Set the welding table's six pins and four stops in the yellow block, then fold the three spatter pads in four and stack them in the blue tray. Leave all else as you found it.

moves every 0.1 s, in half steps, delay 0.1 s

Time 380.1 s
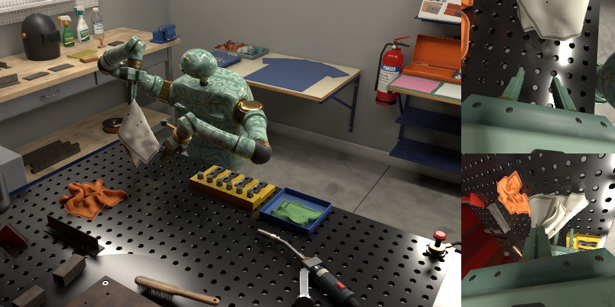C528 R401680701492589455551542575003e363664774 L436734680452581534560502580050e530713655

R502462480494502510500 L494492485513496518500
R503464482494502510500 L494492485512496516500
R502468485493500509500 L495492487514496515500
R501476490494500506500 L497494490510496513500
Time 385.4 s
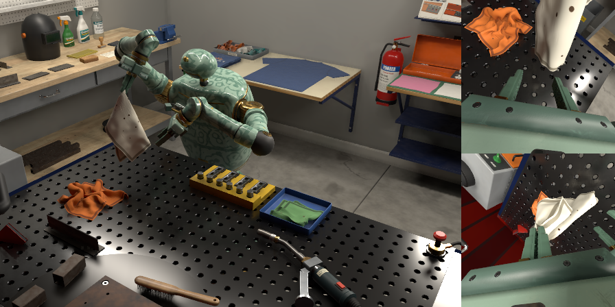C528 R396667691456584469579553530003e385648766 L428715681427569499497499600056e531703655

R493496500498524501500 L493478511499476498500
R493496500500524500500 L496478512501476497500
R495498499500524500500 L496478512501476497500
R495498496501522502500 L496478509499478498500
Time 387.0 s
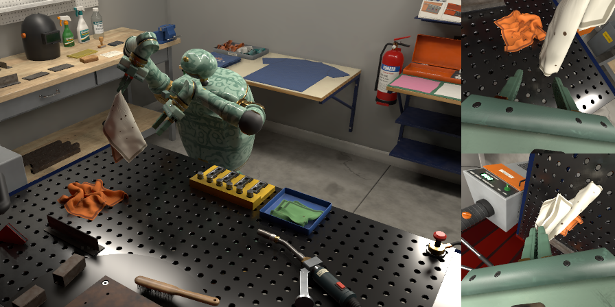C528 R393666689447584485585553501003e396645760 L426706685434571474464500593056e519683658

hold
hold
hold
hold
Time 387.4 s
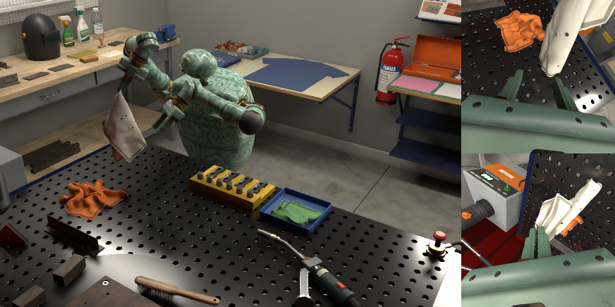C528 R393666689447584485585553501003e396645760 L426706685434571474464500593056e519683658

hold
hold
hold
hold
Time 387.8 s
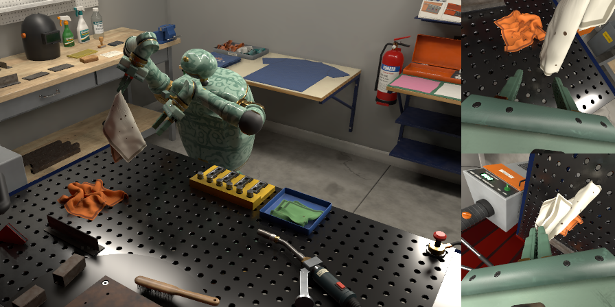C528 R393666689447584485585553501003e396645760 L426706685434571474464500593056e519683658

hold
hold
hold
hold
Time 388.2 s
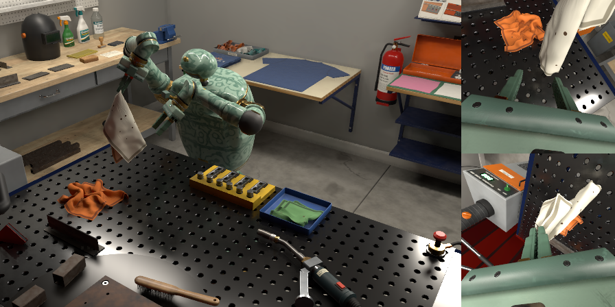C528 R393666689447584485585553501003e396645760 L426706685434571474464500593056e519683658

hold
hold
hold
hold
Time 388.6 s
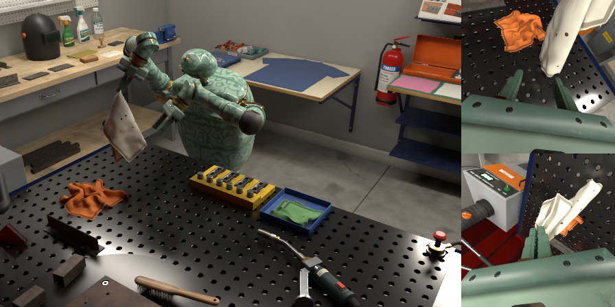C528 R393666689447584485585553501003e396645760 L426706685434571474464500593056e519683658

hold
hold
hold
hold
hold
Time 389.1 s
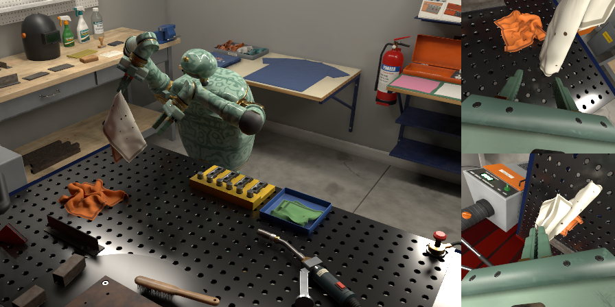C528 R393666689447584485585553501003e396645760 L426706685434571474464500593056e519683658

hold
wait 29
L499500505500494500514
L494500510500488500500
L489502516500482500500
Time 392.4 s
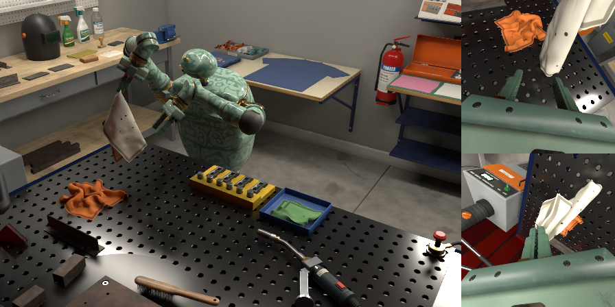C528 R393666689447584485585553501003e396645760 L426707685434571473463500593069e519682658

L486504520500478500500
L484504524500474500500
L483504526500470500500
R501498502 L482504529500468500500
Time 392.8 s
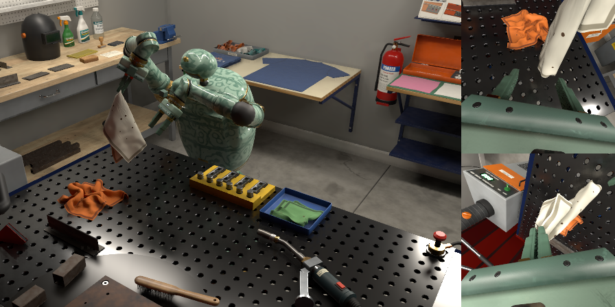C528 R393666689447584485585553501003e396645760 L423707689439571464449500586070e511674663

L482506529500468500500
L484506528500468500500
L484506524500470500500
L482510517500476500500
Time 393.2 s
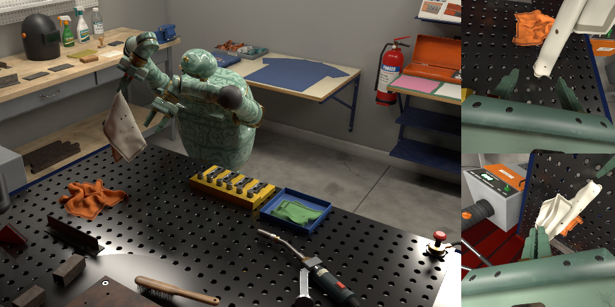C528 R393666689447584485585553501003e396645760 L419709695450571450430500571070e499662673

L484516508500482500500
L483522494500490500500e474510506
L482524485e482524490
L483526480e488528484
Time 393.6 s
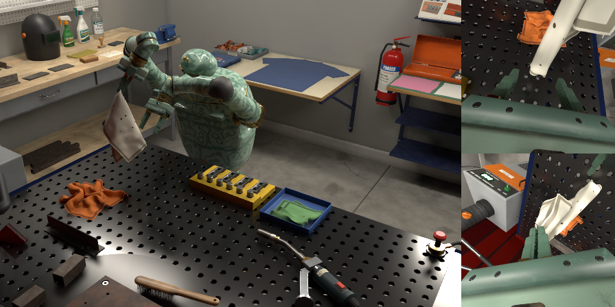C528 R393666689447584485585553501003e396645760 L415712696457571443420500560070e491659680

L485526479500500500500e489526486
L486526480e491526485
L484524481
L486524480
